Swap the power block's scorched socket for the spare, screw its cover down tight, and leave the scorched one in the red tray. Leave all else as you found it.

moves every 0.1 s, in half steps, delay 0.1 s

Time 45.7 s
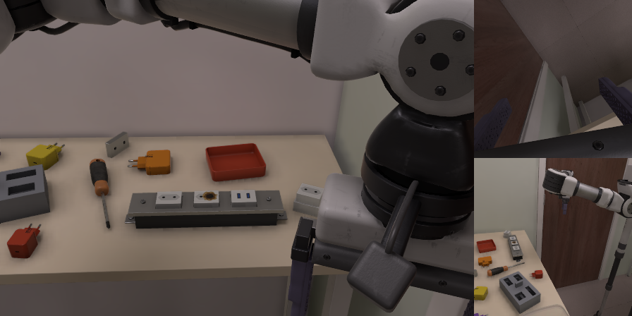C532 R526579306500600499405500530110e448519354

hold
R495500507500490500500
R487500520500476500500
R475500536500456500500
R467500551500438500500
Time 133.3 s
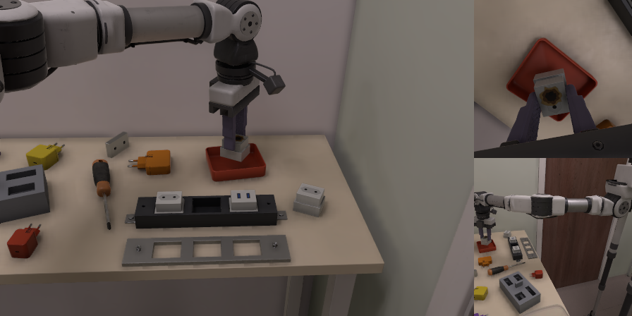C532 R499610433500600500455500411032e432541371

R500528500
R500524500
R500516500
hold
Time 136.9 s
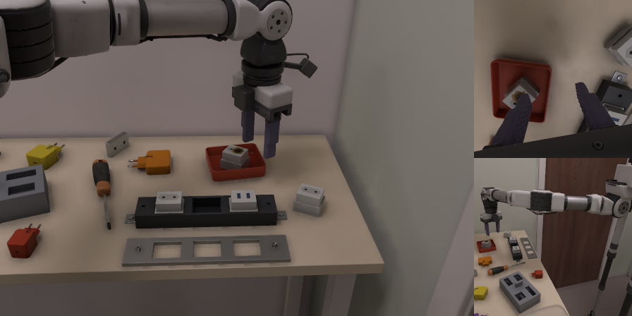C532 R511606422500600500566500425056e436537371

R529500474500418498500
R529502474500418500500
R529502474500420500500
R529502474500420500500
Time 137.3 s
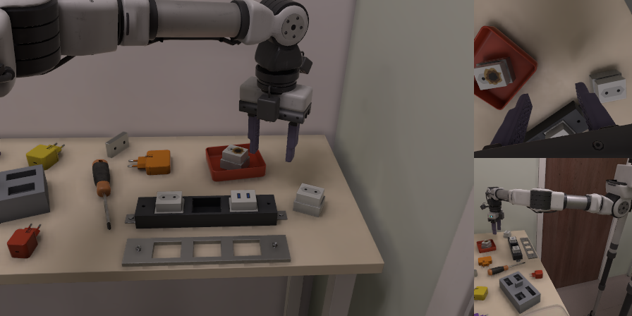C532 R516606417500600500594500467056e437536371

R527500474500418500500
R526502472500418500500
R526502472500418500500
R529502474500420498500
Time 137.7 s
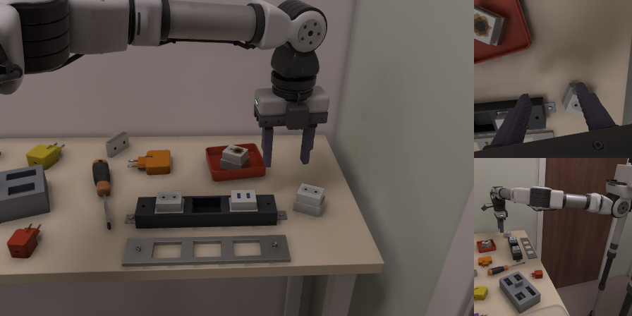C532 R521606411500600500597500524056e440535371

R529500474500420498500
R529500474500420500500
R527500474500420500500
R525504476500426500500
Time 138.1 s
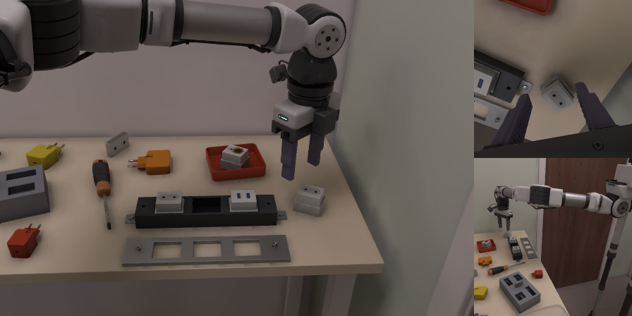C532 R527606406500600500568500573056e444534370

R518514481500444500500
R512520488500466500500
R505516495500484500500
hold
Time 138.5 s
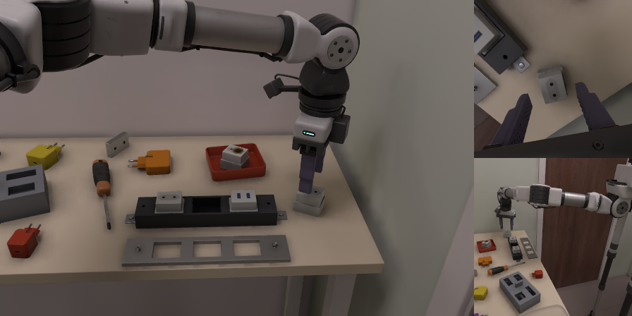C532 R531609402500600500539500592056e447534370

hold
hold
R500516500
R500532500500502498500
R500538500
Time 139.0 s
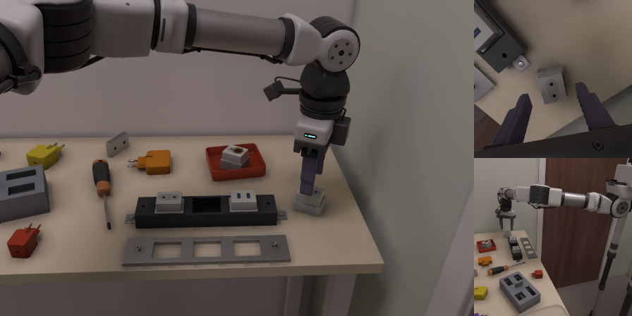C532 R531610402500600500538500592056e447535370

R500532502
R502518500
hold
R500500500
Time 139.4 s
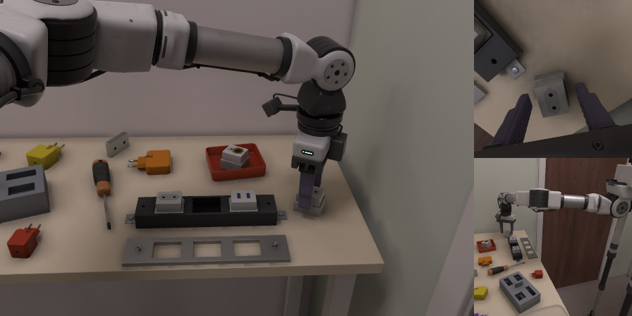C532 R531617402501600500539500592056e447538370

hold
hold
R500500500500500502500
R500498500500500502460
R502498500500500500460
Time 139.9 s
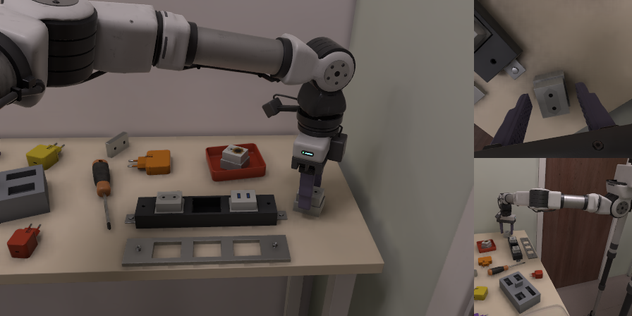C532 R531617402500600500539500592056e448538370

R500500500500500500460
hold
hold
R500500500500500500460
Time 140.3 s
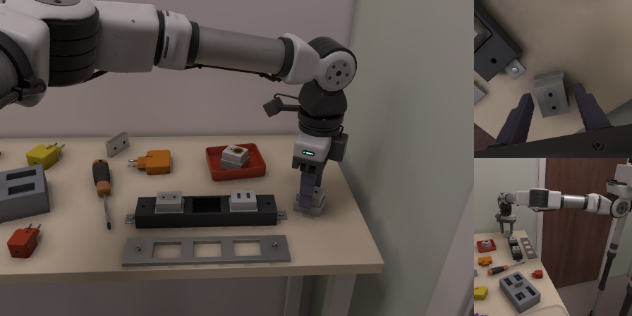C532 R531617402500600500539500592036e448538370

R500500500500500500468
hold
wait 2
R500476498
R498450498500502500500
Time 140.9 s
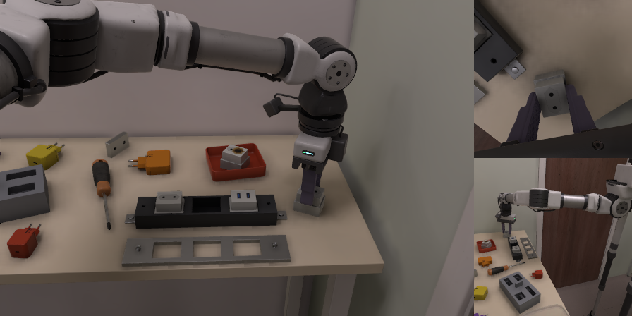C532 R531616402500600500539500592032e448537370

R492426499500514500500
R483420496500532500500
R469446494500552500500
R461478493498570502500
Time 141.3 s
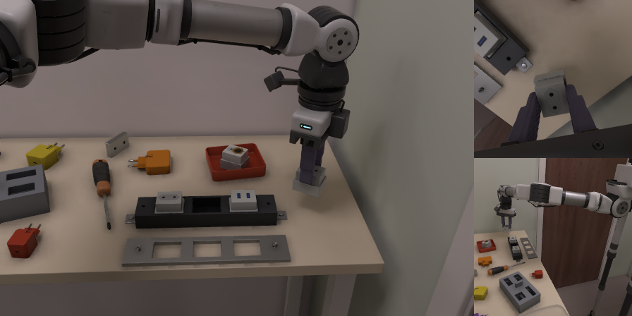C532 R529602402500600501553499585032e443530370

R455500494498578502500
R456500492500580500500
R454500492500578500500
R454500492500578500500e450510501
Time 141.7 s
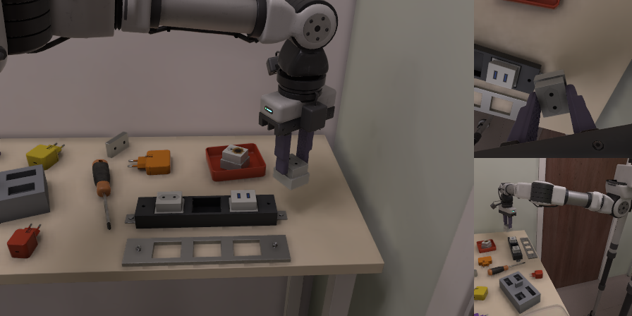C532 R521601400500600500586500551032e435530371

R454502492500580502500
R456500492500580502500
R456500492500580502500
R454500492498580500500
